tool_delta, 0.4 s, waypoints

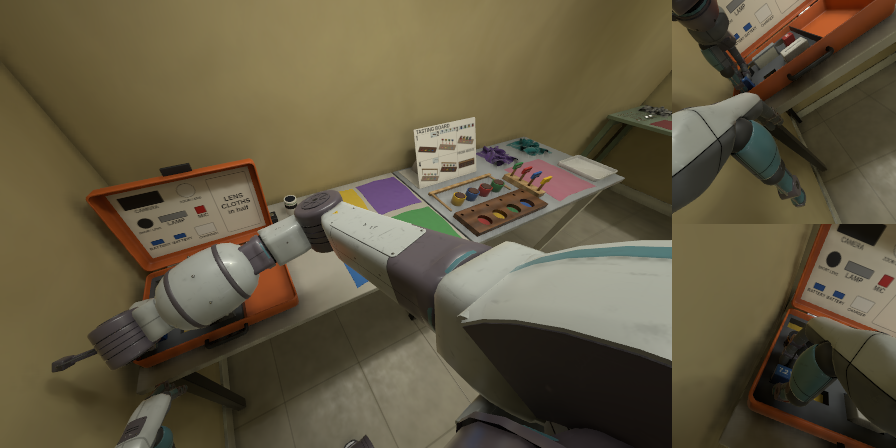R -512 661 224, -22 97 -10, -41 0 91, 37, tips 21 29 153, 30 86 155, 5 86 154. L -381 719 40, -1 100 0, 43 0 -90, 119, tips 21 14 152, 30 -130 154, 6 -130 154. Base. Head -32 45. Camera 1523, 0 71 71, 100 0 0

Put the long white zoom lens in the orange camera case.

R506500467500500500512t501493500i500508500m500508500 L500500500m500500500 E501499
